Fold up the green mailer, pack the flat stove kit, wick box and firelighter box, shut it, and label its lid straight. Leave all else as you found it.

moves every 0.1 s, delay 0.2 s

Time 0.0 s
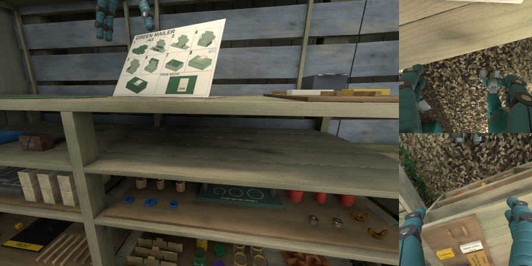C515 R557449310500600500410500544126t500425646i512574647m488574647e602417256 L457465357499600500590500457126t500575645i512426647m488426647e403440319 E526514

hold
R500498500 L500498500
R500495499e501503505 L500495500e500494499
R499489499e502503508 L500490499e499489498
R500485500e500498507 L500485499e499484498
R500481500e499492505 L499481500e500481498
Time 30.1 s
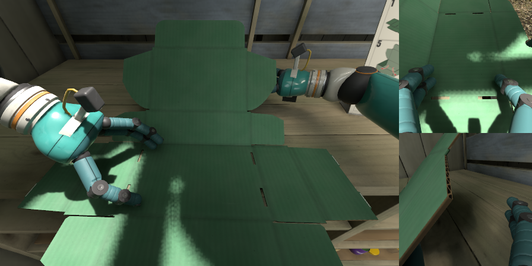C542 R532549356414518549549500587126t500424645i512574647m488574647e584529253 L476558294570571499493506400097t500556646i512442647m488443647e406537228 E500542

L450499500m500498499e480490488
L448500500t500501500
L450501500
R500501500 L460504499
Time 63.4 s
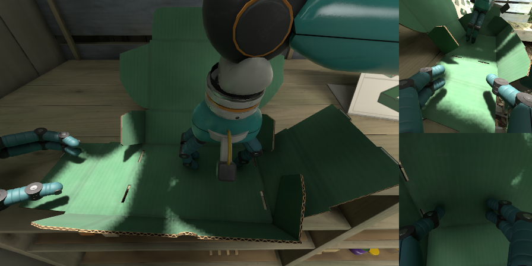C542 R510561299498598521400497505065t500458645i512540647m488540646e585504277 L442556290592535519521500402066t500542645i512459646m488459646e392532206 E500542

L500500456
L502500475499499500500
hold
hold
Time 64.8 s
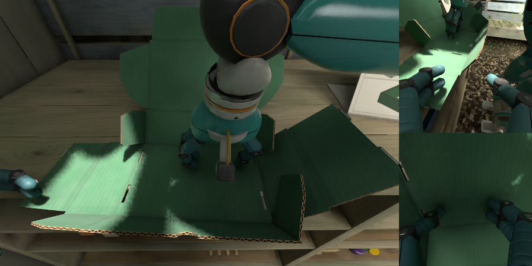C542 R510561299499598522400498505066t500458645i512542646m488540646e585504277 L439556271592535518520499402066t500542645i512459646m488459646e391528187 E500542

L521502452500492499500e526491441
L526502463500492499500e531493449
L533503479500492500500
L537503494500492500500
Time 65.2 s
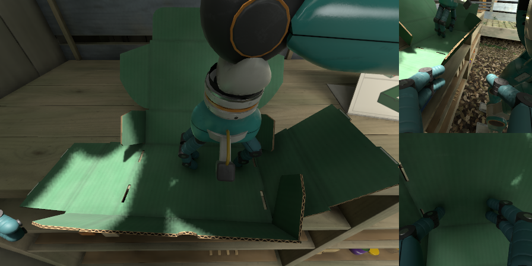C542 R510561299498598522400497505066t500458646i512541647m488540646e585504277 L446557255590535527528500404067t500542645i512459646m488459646e397525170 E500542

Ri500508501 L528501510500495500500
L516500522499497500500
L509500534
L509499539
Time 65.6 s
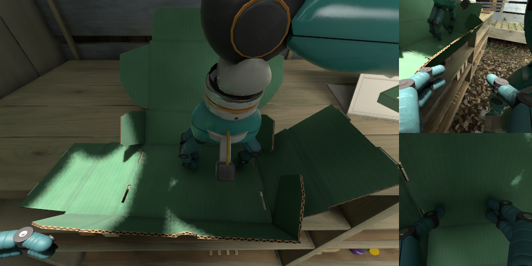C542 R510561299498598522400497505066t500458646i512542647m488540646e585504277 L459558255587535535537500407066t500542645i512459646m488459646e407526160 E500542

L514498539500501500500
L520498533500502500500
L529496521500504500500i500497501
L534494507500507500500i500496501e508511522
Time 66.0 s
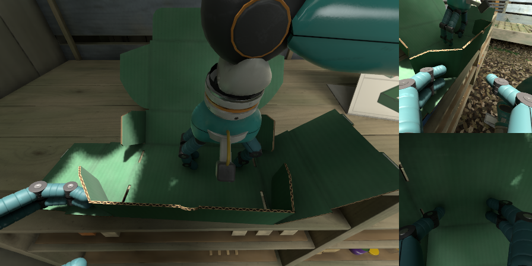C542 R510561299498598522400497505066t500458646i512541647m488540646e585504277 L464557270587535535537500407065t500542645i512462646m488459646e406533174 E500542

L532497496500510500500
L525503490500512500500
L514507490500511500500i500501500
L503507495500508500500m500501501
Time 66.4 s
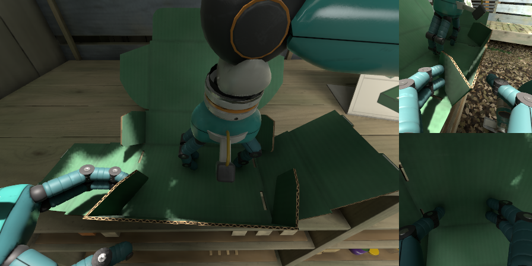C542 R510561299498598522400497505066t500458646i512541647m488540646e585504277 L477556271591534525526500404068t500542645i512458647m488458646e408538184 E500542

L491502505499502500500m500502501
L480496513499498500500
L470496513500494500500
L464500510500492500500m500502500
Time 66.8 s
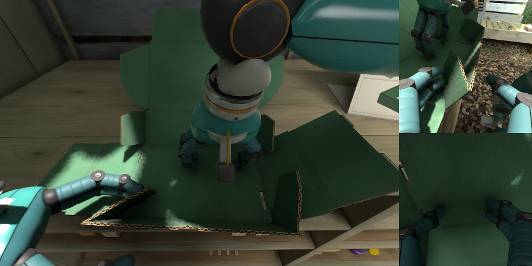C542 R510561299498598522400497505066t500458646i512541647m488540646e585504277 L477557271592534517519499402067t500542645i512458647m488458647e407538188 E500542

L462502511500493500500m500501500
L465503516500497500500m500500499
Rt500498501i500507501 L475504526500506500500
L486504536500515499500m500499500
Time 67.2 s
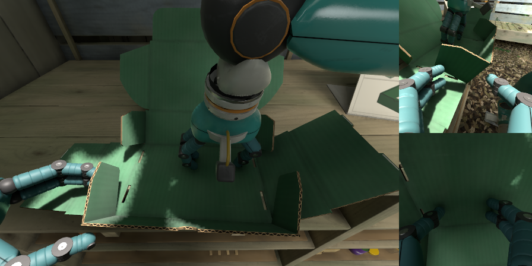C542 R510561299498598522400497505066t500458646i512541647m488540646e585504277 L462557276590535526528500404066t500542645i512458647m488460647e402536187 E500542

L491503544500521499500
Rt500498500 L491504546500523500500
L492503542500521500500
L494502533500516500500
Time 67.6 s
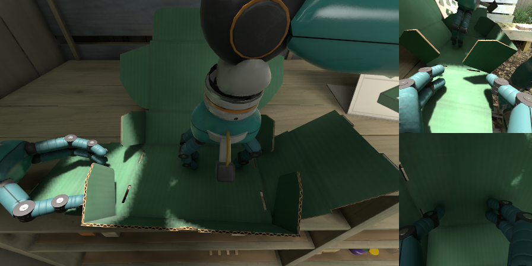C542 R510561299498598522400497505066t500458646i512541647m488540646e585504277 L455558291594533504505500400067t500542645i512458647m488459647e397535209 E500542

Rt500499501 L497502519500509501500
Rt500499501
hold
hold
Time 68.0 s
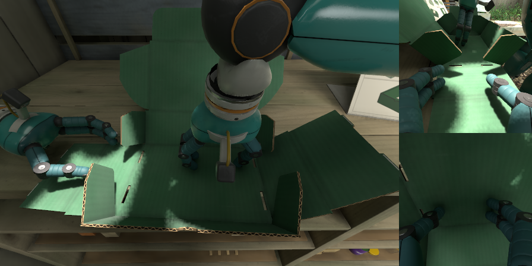C542 R510561299498598521400497505066t500458645i512541647m488540646e585504277 L453559301593533486485500401067t500542645i512458647m488459647e399530236 E500542

Lt500500501
Lt500509501i500491500m500491500
Lt500531498i500470498m500473498
Lt500548488i500456491m500454490
Lt500547481i500451482m500454485
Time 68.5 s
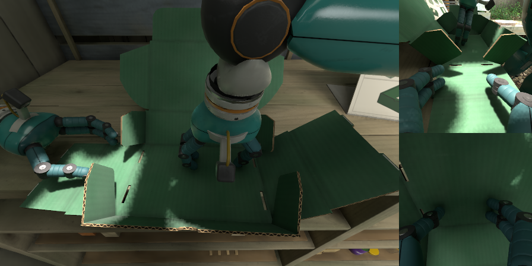C542 R510561299498598521400497505066t500458645i512541647m488540646e585504277 L453559301593533486485500401071t500545646i512457647m488457647e398530236 E500542

Li500467483m500469486
Rt500499501 Lt500514489i500483488m500482488
Li500494495
Lt500505495
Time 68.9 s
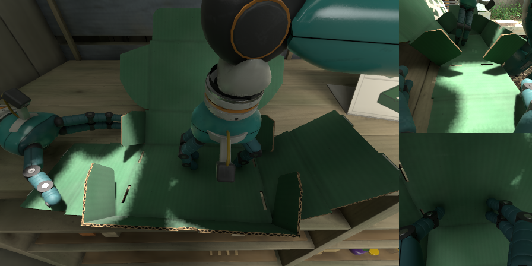C542 R510561299498598522400497505066t500458645i512541647m488540646e585504277 L453559301593533486485500401126t500596631i512404633m488407635e398530236 E500542

L501501502t500502498
L506503508499504500500
Ri500506501 L514505513500509500500
L524505510500509500500
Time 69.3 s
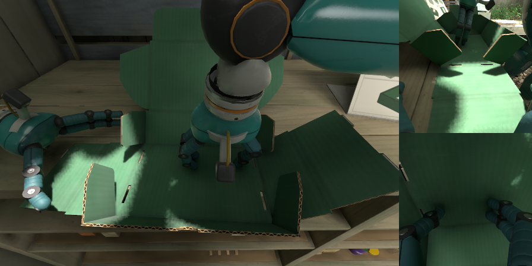C542 R510561299498598522400497505066t500458646i512541647m488540646e585504277 L453559301593533486485500401126t500603625i512398629m488401631e399530236 E500542

L529504504500507500500
L529502497500504500500
L524501492500502500500
L513502483500501500500
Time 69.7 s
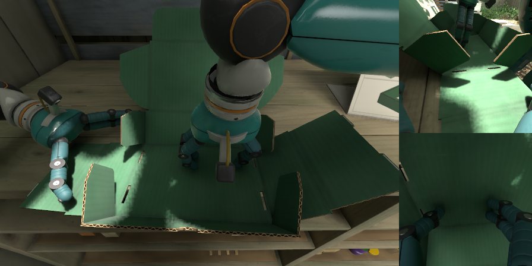C542 R510561299498598521400497505066t500458646i512541646m488540646e585504277 L462561304591533475474500404126t500602625i512398629m488401631e405529246 E500542

L504501477501501500500
L500501477501500500500
L501502481501498499500
L505503489501494499500
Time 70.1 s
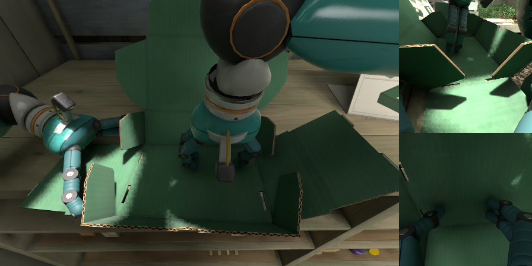C542 R510561299498598521400497505066t500458646i512541646m488540646e585504277 L468561298590533473472501404126t500602625i512397628m488401631e406532240 E500542

L509503496502490499500
L512503500502487500500
L512502500502487500500
L510497502500491500500
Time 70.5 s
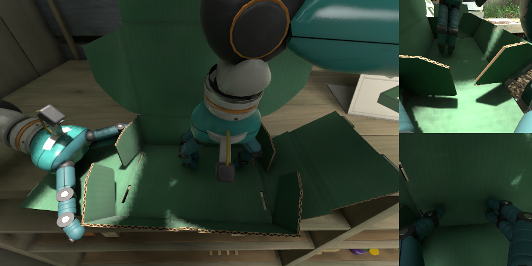C542 R510561299498598521400497505066t500458646i512541646m488540646e585504277 L470561293593533482480503402126t500602625i512397628m488401631e404535230 E500542

L508492503498495500500i500502501
Ri500506501 L507487504497498501500
L507485504496499501500i500501501
L506489503
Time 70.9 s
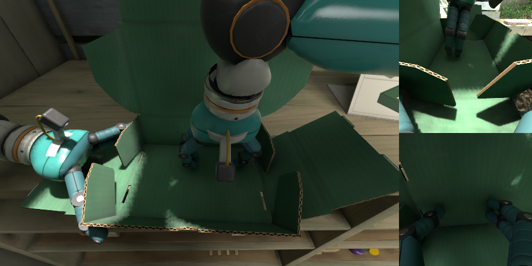C542 R510561299498598521400497505066t500458646i512541646m488540646e585504277 L474560293594534496495503400126t500602625i512398628m488401631e405538223 E500542

L503496502
hold
Lt500499501i500501501
Rt500500501 Lm500505503
L502500503m500512508
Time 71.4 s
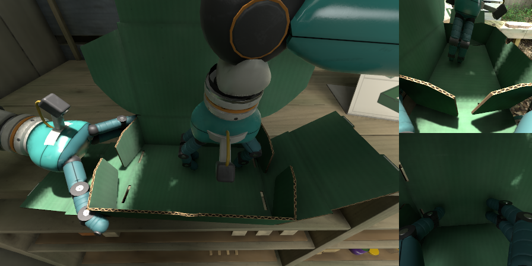C542 R510561299498598522400497505066t500458646i512541646m488540646e585504277 L475556294594534496496500400126t500603625i512397628m488401631e405537224 E500542

L502499504t500495503i500504503m500503502
Lt500495504i500504504
L501500502t500495504i500504503m500497498
Rt500500501 L500500502i500504503m500500501
Rt500499500 L500500502m500501501
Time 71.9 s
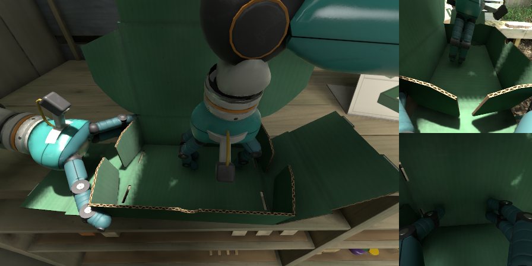C542 R510561299499598522400497505066t500458646i512541646m488540646e585504277 L476556295594534496496500400126t500601626i512398629m488406634e405537225 E500542

Rt500499500 L500500502500500501500m500502501
Rt500499500 L500500502
Rt500500501 L500500502i500503502m500501500
L499500502t500497502m500501500
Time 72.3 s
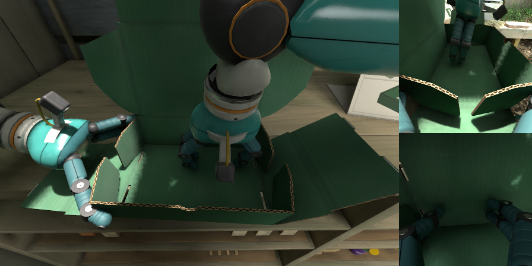C542 R510561299498598522400497505066t500458645i512541646m488540646e585504277 L475556295594534496496500400126t500599628i512400631m488407635e405537225 E500542

Rt500500501i500505502
Lt500497503i500502502m500501501
L500500501t500496503i500503502m500502501
hold
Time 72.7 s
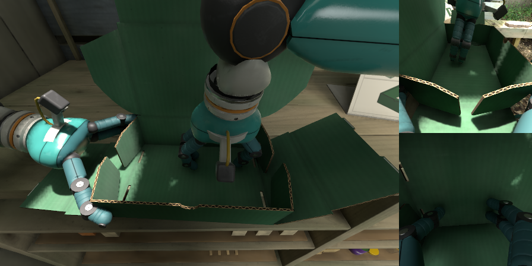C542 R510561299498598522400497505066t500458646i512541646m488540646e585504277 L475556295594535496496500400126t500598629i512402632m488408635e404537225 E500542

L500500501
Li500503502
hold
Ri500505501
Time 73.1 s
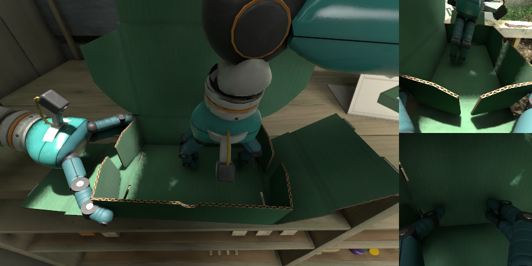C542 R510561299498598522400497505066t500458646i512541647m488540646e585504277 L475555295594535496496500400126t500596630i512403632m488410636e404537225 E500542

hold
Rt500501500
hold
L500501502
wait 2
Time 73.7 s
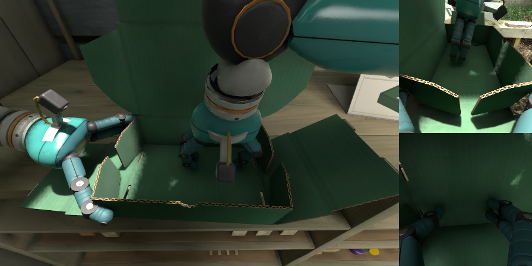C542 R510561299498598521400497505066t500458645i512541647m488540646e585504277 L475555295594535496496500400126t500596630i512404633m488410636e404537225 E500542

Lt500498502m500501500
Lt500497503i500503502m500502501
hold
Lt500496503i500503502m500502501
Lt500495503i500504502m500502501
hold
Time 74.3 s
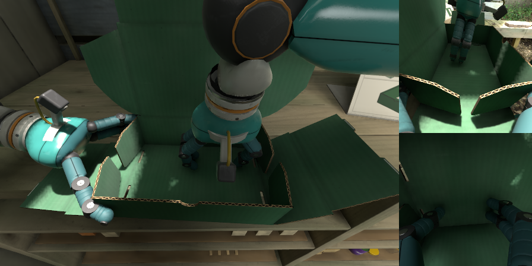C542 R510561299498598522400497505066t500458645i512541647m488540646e585504277 L475555295594535496496500400126t500596631i512405633m488411637e404537225 E500542

Rt500501501 Lm500503502
Lm500504502
Ri500504501 Lt500497503m500505503
Lt500496503i500502502m500506503
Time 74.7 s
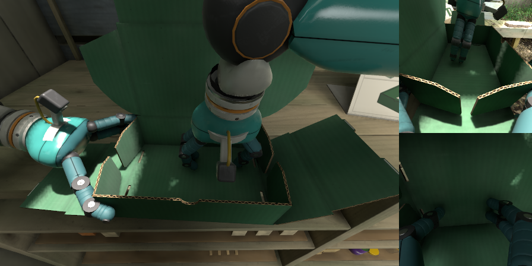C542 R510561299498598522400497505066t500458645i512541647m488540646e585504277 L475555295594535496496500400126t500594632i512407634m488413637e404537225 E500542

Lt500495504i500503502m500506504
Lt500494504i500504502m500507504
L501501501t500494504m500508504
L501501501t500492505i500504502m500510505
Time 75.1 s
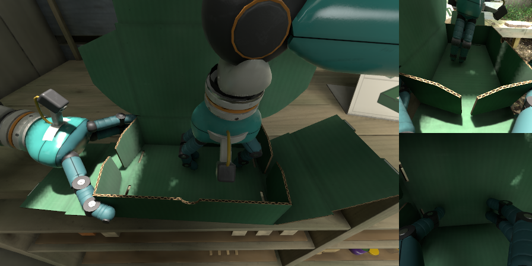C542 R510561299498598522400497505066t500458645i512541647m488540646e585504277 L474555295594535496496500400126t500593633i512408635m488415639e404537225 E500542

Lm500511505
Lt500493504i500508504
Lt500493504i500508504m500511505
Rt500501501 Lt500493504i500508504m500511505
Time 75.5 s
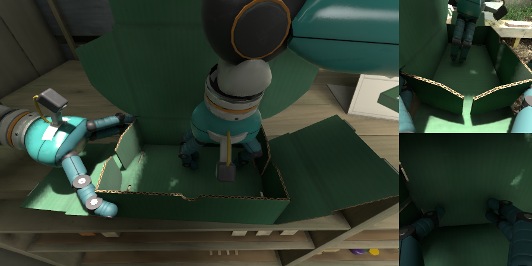C542 R510561299498598522400497505066t500458645i512541646m488540646e585504277 L474555295594535496496500400126t500590635i512412637m488418641e404537225 E500542

Lt500493504m500512505
R502509499 Lt500492505i500506503m500512505
R502507500 Lt500491505i500507503m500513505
R501504500 Li500508504m500514505
R501499499i500503501 Lt500490505i500509504
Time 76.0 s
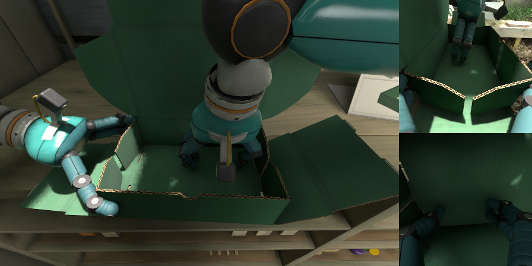C542 R510561299498598521400497505065t500458646i512542647m488540646e585504277 L474555295594535496496500400126t500590635i512418640m488420642e404537225 E500542

R501485497 Lt500489506m500515506
R500467494t500499500i500501500 Li500510504
R500455492500499501500t500499499i500498499 Lt500485508i500513506m500519507
R504451491500500502500i500497499 Lt500484509
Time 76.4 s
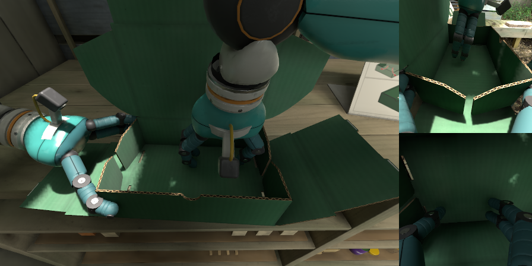C542 R510556298498598521400497505066t500459646i512544648m488540646e585503277 L474555295594535496496500400126t500590635i512420640m488421642e404537225 E500542

R516453492499500505500 Lt500485508i500512506m500518507
R528458492498500508500 Lt500489507i500506504m500511505
R541468493498499512500 Lt500491506i500503502m500506503
R549477494497499516500 Lm500506503
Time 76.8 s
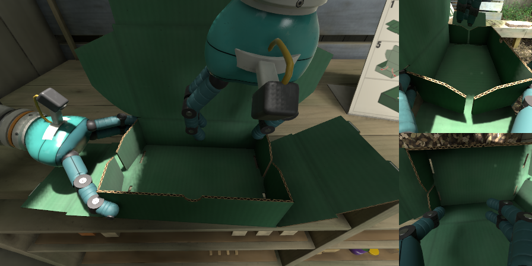C542 R514536295493597521401491505066t500458645i512542647m488540646e590495279 L475555295594535496496500400126t500591635i512420642m488422643e404537225 E500542

R555487495497499518500
R556494496497499519500 Lt500492505i500504502m500506503
R557499497497498519500 Li500503502m500505503
R557502498497498520500 Lt500493504i500502501m500504502
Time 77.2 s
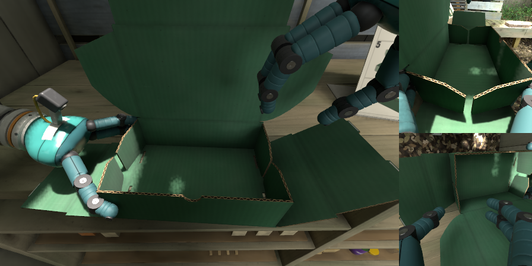C542 R535527292470594518405468504066t500458645i512541647m488540646e618489262 L474555295594535496496500400126t500591635i512418641m488420643e404537225 E500542

R558503499498498520500 Lt500494504i500501501m500504502
R557505499498498520500 Li500501501m500503501
R550512499498498519500 Lt500495503i500501500m500502500
R542523499498497518500 Li500501501
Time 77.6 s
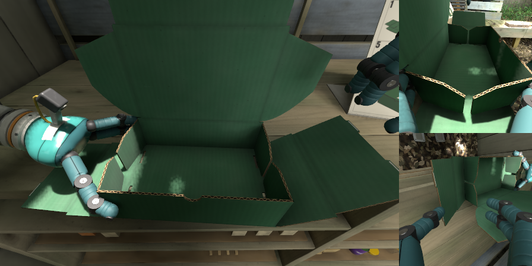C542 R559526291443581513418443503066t500458645i512541647m488540646e639478229 L475555295594535496496500400126t500591635i512416640m488418642e404537225 E500542

R530537499497496515500 Lt500496503i500501500m500501501
R518547499497496511500 Lt500495503i500503502m500503502
R505547499497497505500 Lt500493504i500506503m500506503
R497540500498497500500 Lt500494504m500505503
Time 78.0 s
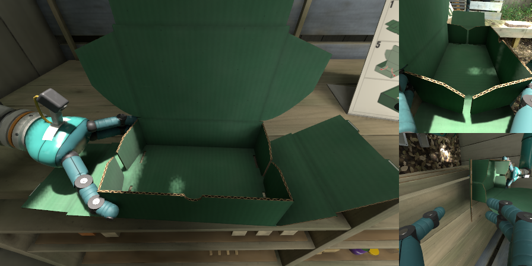C542 R575538290425565508435424503066t500458645i512541647m488540646e641484215 L475555295594535496495500400126t500591636i512415639m488417641e404537225 E500542

R489526501498498493500 Lt500495503i500504502m500504502
R484513501499500489500 Li500503501
R488504501500500492500 Lt500496503i500501501m500503501
Lm500502501
